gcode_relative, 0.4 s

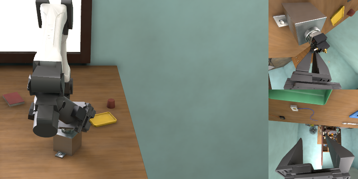R 296 -319 140, 77 18 -61, -38 90 -20, 75. L 299 394 80, -32 66 -68, -72 30 63, 7. Camera 1346 465 758, -89 5 -46, 2 100 7

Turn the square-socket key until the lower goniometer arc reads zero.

T2 G91 G1 X0.6 Y-0.2 Z-0.1 A-2.1 B-5.8 C-0.5 S2.2
